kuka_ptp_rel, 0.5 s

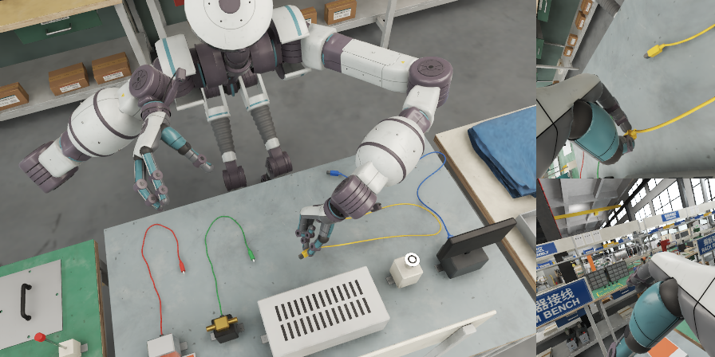R joints 128 60 -47 132 43 -96 112, 688 -239 483, 78 37 -50, 58 -73 37, 119, tips 21 -14 152, 30 130 154, 6 130 155. L joints 136 38 -96 95 126 -69 -126, 761 12 101, 45 -44 -78, 89 31 34, 0, tips 21 -45 152, 26 -72 154, 9 -56 79. Torso joints 271. Camera 1209 -164 1214, -53 11 -84, 31 95 -8

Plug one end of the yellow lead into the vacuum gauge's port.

R: PTP_REL {A1 -0.41, A2 0.15, A3 -0.15, A4 0.17, A5 -0.23, A6 0.21, A7 0.19}
L: PTP_REL {A1 8.73, A2 -1.20, A3 -11.60, A4 6.70, A5 -27.94, A6 11.61, A7 31.93}
SET_torso({t1 2.9})
